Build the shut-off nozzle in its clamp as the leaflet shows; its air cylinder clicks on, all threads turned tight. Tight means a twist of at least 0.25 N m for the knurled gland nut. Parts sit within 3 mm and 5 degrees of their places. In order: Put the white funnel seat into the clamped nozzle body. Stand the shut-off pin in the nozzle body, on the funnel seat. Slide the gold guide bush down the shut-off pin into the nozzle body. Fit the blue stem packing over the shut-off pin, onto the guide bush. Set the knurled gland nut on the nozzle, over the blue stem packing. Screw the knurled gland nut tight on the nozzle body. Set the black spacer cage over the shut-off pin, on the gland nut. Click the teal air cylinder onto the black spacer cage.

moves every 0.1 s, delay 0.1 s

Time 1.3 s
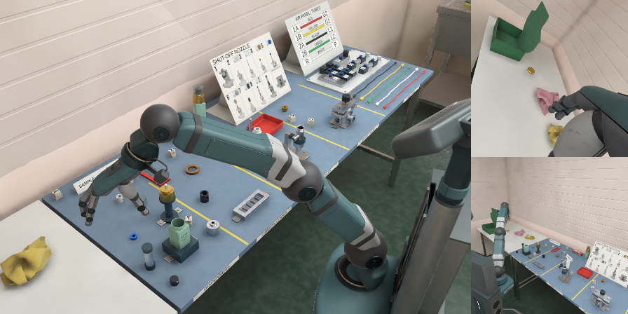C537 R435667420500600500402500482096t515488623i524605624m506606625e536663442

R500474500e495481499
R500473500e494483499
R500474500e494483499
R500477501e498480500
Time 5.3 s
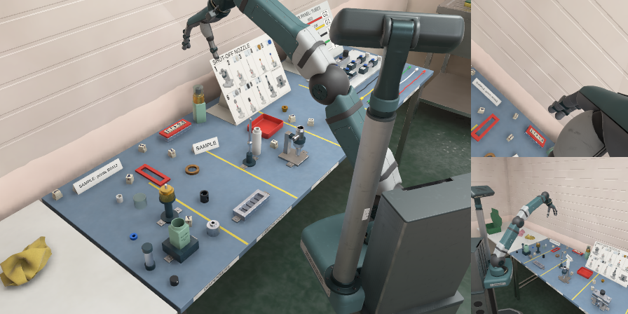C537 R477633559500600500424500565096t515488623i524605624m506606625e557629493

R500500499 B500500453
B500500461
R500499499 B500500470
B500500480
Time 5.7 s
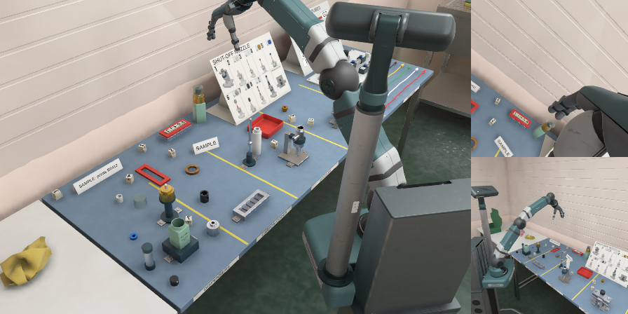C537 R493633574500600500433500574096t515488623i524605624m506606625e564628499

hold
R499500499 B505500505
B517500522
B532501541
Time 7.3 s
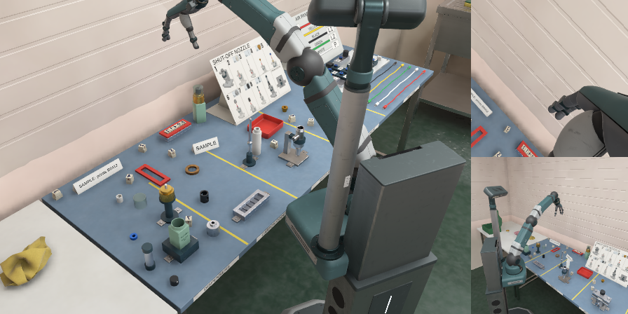C537 R458633574500600500418500557096t515488623i524605624m506606625e546629518

R500500500
hold
hold
hold
R494507496500499500500t500509501i500487501m500491500
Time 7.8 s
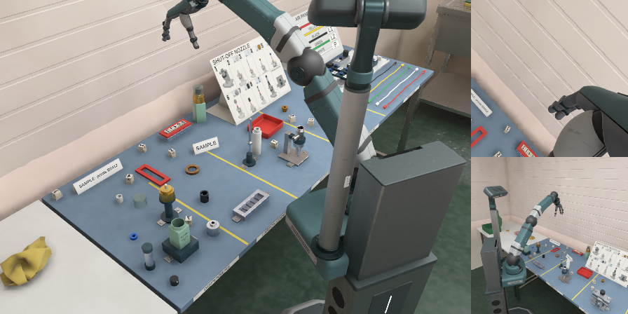C537 R458633574500600500418500557096t515488623i524605624m506606625e546629518

R487515492500497500500t500511501i500485501m500488500
R478525486500496500500t500514501i500487500m500488500
R471532481500494500500t500512500i500489500m500488500
R466536478500494500500t500512500i500488500m500488500
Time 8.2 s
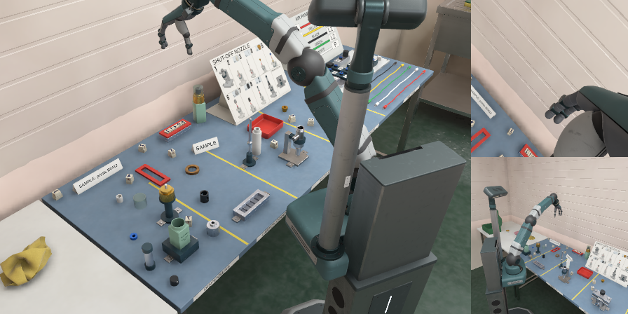C537 R455637571500600500416500554082t515497624i524592626m506597625e546628516

R465538477500494500500t500512500i500488500m500488500
R465539478500494501500t500512500i500488500m500488500
R466539478500494501500t500511500i500493500m500488500
R467540478500494500500t500510500i500495500m500489500
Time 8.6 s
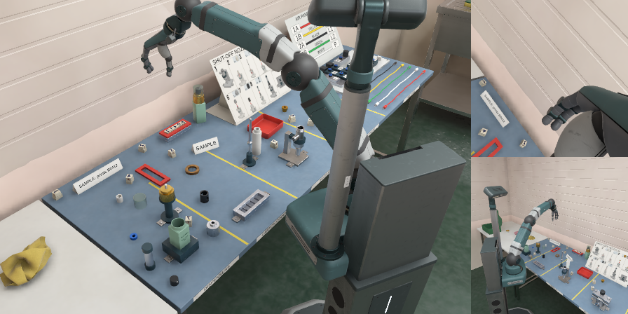C537 R439654562500600500411500546051t515513624i524577625m506581625e541630514

R467541478500495500500t500502500i500496500m500495500
R468542479500495501500t500503500i500497500m500497500
R469543480500495501500m500498499
R471544481500495500500t501511498i499495499m500494498
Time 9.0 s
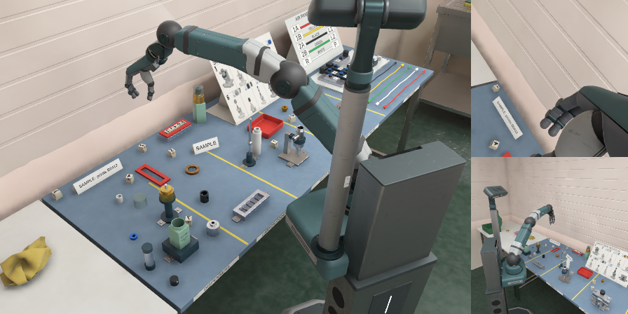C537 R425671554500600500408500539035t515520625i524571625m506571625e534636512

R472545481500496500500t500504499i500498499m500498499
R474546483500496501500t500499500i500501500m500501501
R475547483500497501500t499496501
R477548485500497501500
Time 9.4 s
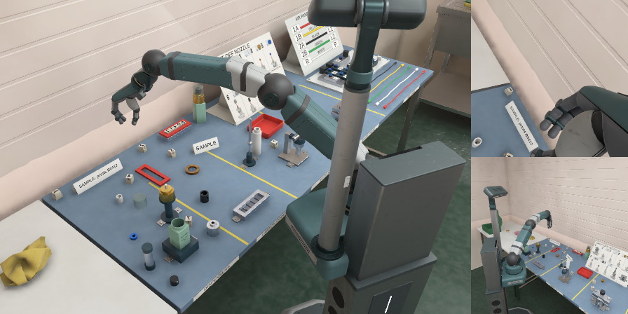C537 R414690546501600500406501533027t516526624i524568625m506568624e526644511

R478549486500497501500
R481551488500497500500
R484552489500498500500
R487553491500498500500
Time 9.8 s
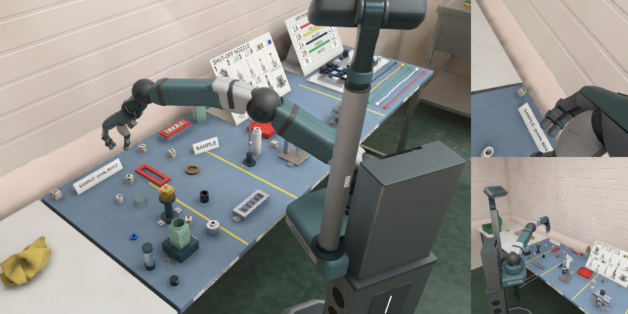C537 R405711541500600500404500529032t515523624i524570625m506570625e518655510

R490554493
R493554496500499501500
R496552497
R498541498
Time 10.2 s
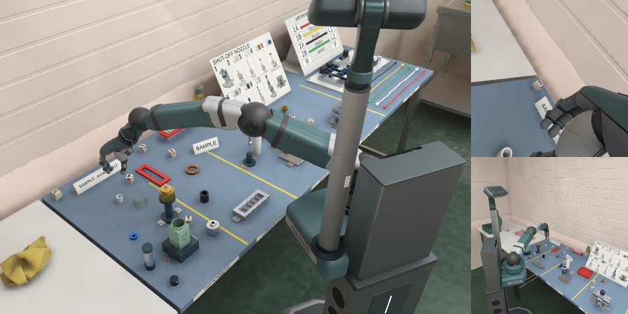C537 R400733538500600500404500527032t515523624i524570625m506570625e513665510

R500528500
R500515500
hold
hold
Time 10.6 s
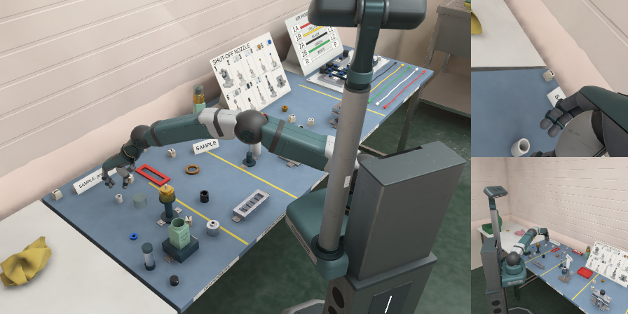C537 R400746538500600500404500527032t515523624i524570625m506570625e511671511

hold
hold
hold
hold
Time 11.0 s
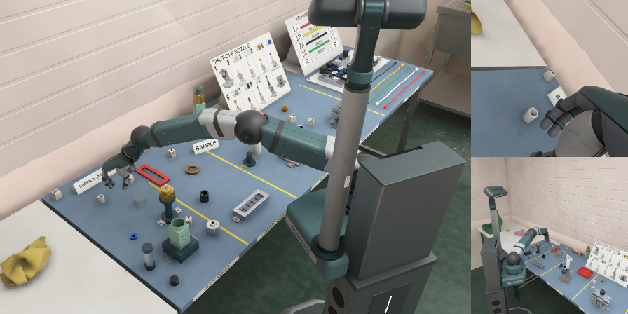C537 R399747537500600500404500527032t515523624i524570625m506570625e511671511

R501498500
R501490500
R501479500
R502464500
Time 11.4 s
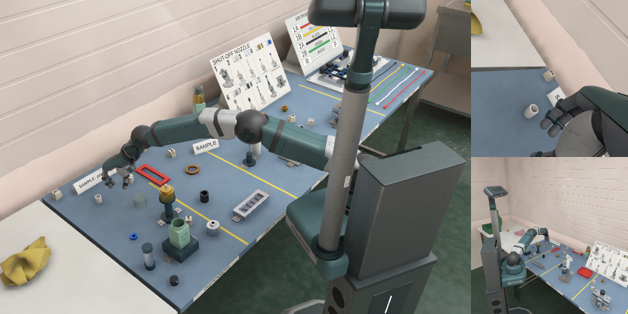C537 R400745537500600500404500527032t515523624i524570625m506570625e511670511

R503452500
R504445499
R505443499
R506444499
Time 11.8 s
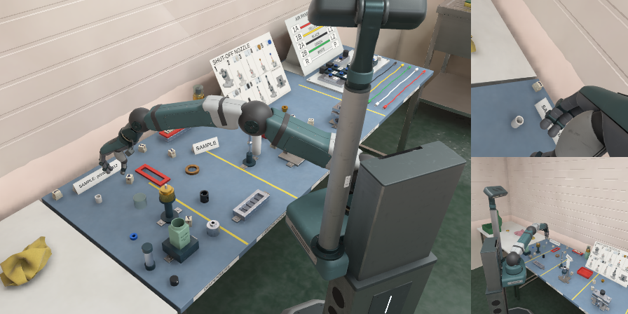C537 R401727537500600500404499527032t515523624i524570625m506570625e514662510

R506445499
R505445499
R505447499
R504459499
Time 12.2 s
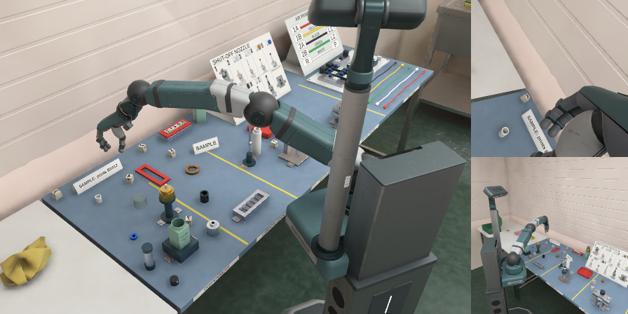C537 R403707537500600500404500527032t515523624i524570625m506570625e517655509

R503471499
R502486499
R501495500
hold
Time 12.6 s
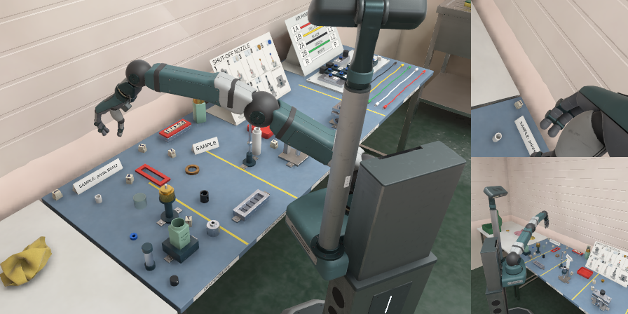C537 R404691536500600500404500527032t515523624i524570625m506570625e517655509

hold
hold
B500500507
B501500521
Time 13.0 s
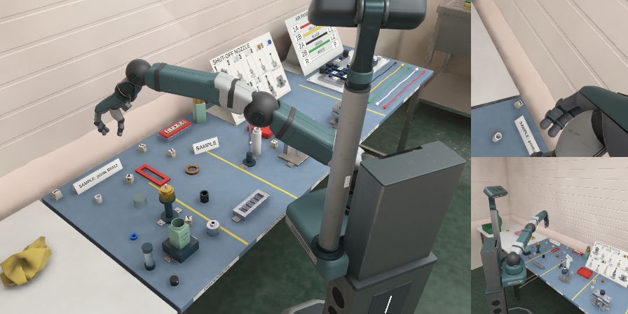C537 R404691536500600500404500527032t515523624i524570625m506570625e517655509

R500500498 B503500537
B504500551
R500500499 B504500562
R500500499 B504500570
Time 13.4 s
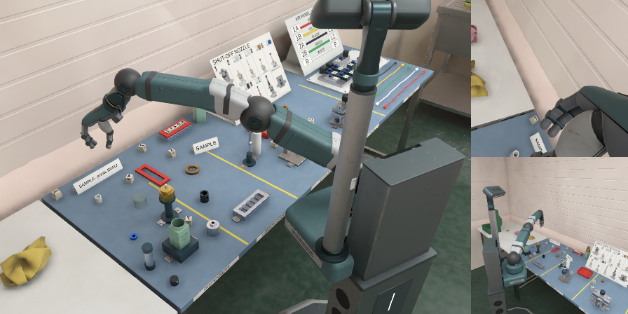C537 R398691515500600500401500516032t515523624i524570625m506570625e514655502

B505500574
B506500577
B505500575
B505500570
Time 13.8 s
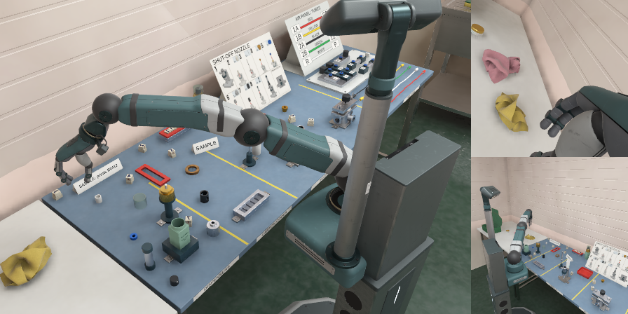C537 R393691479500600500400500497032t515523624i524570625m506570625e509655487

B504500561
B504500550
B503500537
R500499501 B502500522
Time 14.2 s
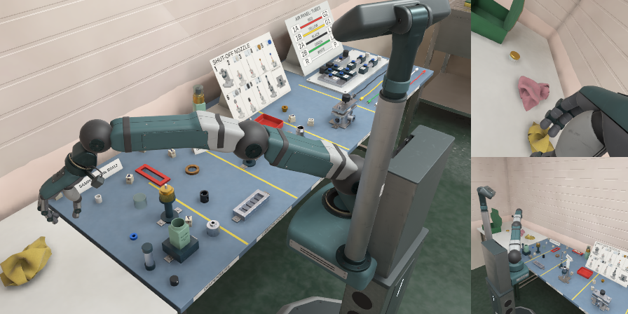C537 R395691444500600500402500479032t515523624i524570625m506570625e508655473

hold
R500500502
hold
hold
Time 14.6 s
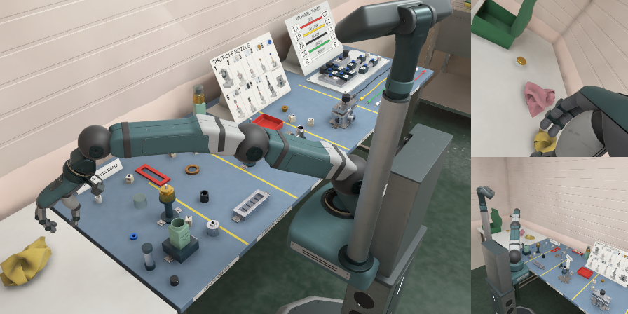C537 R396691437500600500403500475032t515523624i524570625m506570625e507655470

hold
R499500510500501500500
R497501522500503500500
R495502538500506501500
